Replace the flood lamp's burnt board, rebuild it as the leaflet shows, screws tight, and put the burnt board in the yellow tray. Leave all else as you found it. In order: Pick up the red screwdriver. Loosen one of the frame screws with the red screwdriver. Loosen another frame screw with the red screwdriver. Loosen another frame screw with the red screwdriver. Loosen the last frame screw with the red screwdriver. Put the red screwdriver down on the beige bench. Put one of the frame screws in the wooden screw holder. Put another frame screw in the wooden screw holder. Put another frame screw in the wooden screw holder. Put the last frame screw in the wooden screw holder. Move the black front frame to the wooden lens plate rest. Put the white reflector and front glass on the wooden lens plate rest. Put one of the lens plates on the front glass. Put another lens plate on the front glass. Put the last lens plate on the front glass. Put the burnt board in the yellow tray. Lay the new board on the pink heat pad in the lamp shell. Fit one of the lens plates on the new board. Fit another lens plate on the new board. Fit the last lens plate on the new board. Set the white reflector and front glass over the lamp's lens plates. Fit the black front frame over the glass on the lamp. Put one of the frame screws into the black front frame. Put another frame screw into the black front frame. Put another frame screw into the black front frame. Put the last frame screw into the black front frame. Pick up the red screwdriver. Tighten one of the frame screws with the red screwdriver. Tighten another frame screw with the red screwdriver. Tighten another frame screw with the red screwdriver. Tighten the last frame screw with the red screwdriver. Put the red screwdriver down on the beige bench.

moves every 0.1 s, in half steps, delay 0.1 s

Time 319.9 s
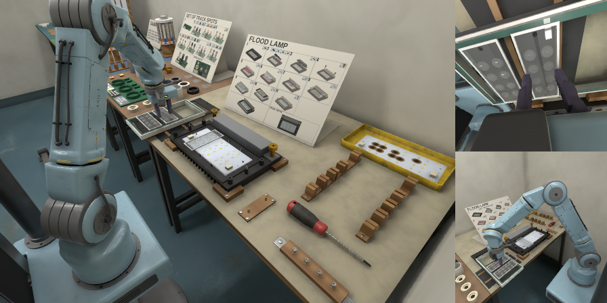C538 R432615457500600500579500562035e428521388

hold
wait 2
R500490500
R503476499500502500500
R510466489500510500500
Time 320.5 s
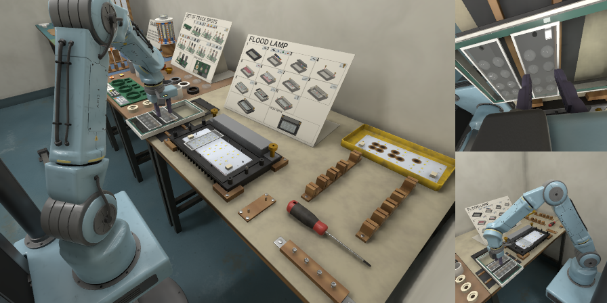C538 R432614457500600500579500561035e428520388

R523466479500520500500
R542472460500536500500
R559478445500550500500
R567482433500560500500
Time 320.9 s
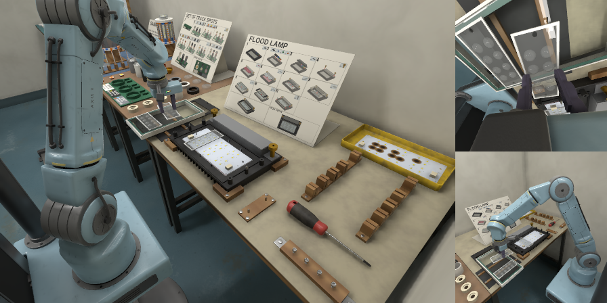C538 R439607450500600501590500544035e428517381

R574488427500566500500
R576494426498566499500
R576498428498566499500
R575502430500566500500
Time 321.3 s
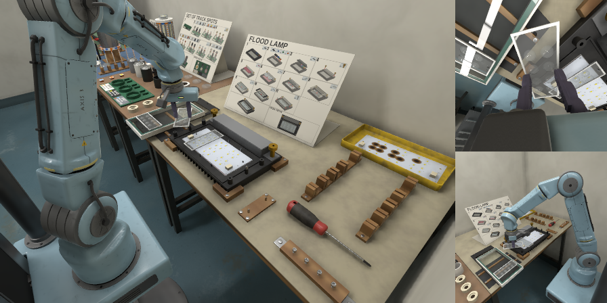C538 R455605434500600500600500495035e429512371

R576504428500566500500
R576506428498566499500
R570510430498564499500
R567516435500558500500
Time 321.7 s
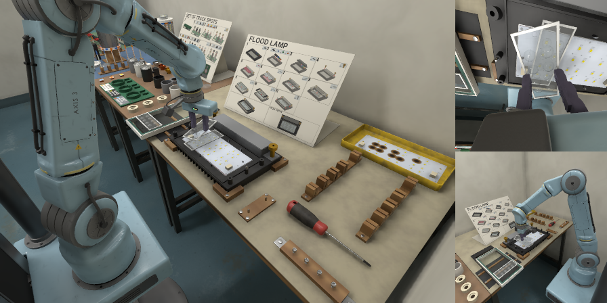C538 R472606419500600500584500446035e432511364

R555518448500546500500
R537520464498532499500
R520518482498518499500
R507510492500508500500
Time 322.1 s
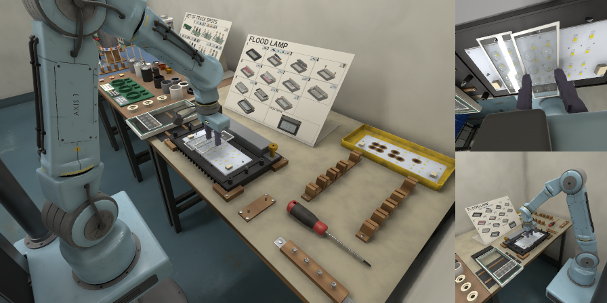C538 R482610409500600500564500423035e435511363

hold
hold
hold
R499506502
R499514502
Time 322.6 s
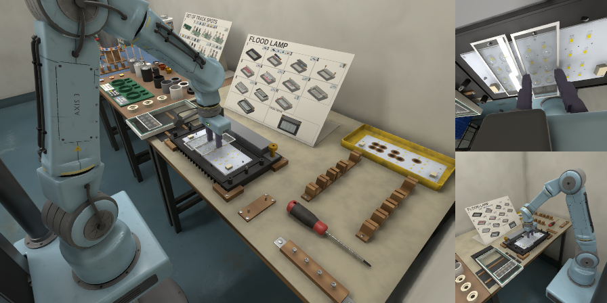C538 R482611408500600500562500422035e436511364

R499516502
R498512499
R498510499
R500508500
